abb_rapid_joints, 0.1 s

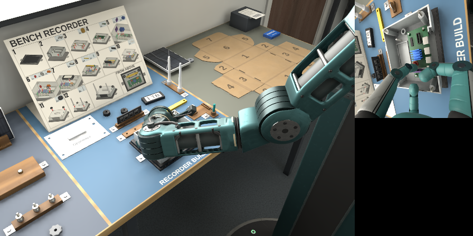R joints 49 22 55 -72 -84 -78, 213 -426 849, -37 -36 -86, 63 58 -52, 11, tips 0 1 152, 17 10 113, -17 10 112. Torso joints 773. Base. Camera 646 69 1486, -54 -54 -65, -71 70 1
MoveAbsJ [49.1,21.6,55.1,-71.9,-83.9,-77.7], vmax, fine, tool0;
g_MoveTo 10.7;
Set_thumb [0.0,1.0,152.1];
Set_index [17.4,10.0,112.8];
Set_middle [-17.2,10.0,112.5];
Set_torso [772.9];
Set_base [0.0,0.0,0.0];

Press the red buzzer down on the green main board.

MoveAbsJ [49.9,20.6,58.4,-69.9,-83.7,-80.7], vmax, fine, tool0;
g_MoveTo 10.9;
Set_thumb [0.0,-1.1,154.2];
Set_index [17.6,10.0,112.7];
Set_middle [-17.4,9.9,112.4];
Set_base [-0.2,0.0,0.0];
